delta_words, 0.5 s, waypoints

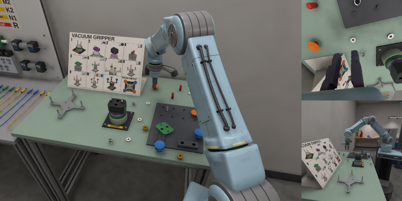R 26 524 777, 0 100 0, -19 0 -98, 21. Base. Camera 651, 1 62 78, 100 -2 0

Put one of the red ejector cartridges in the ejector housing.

R right 138 down 51 away 114
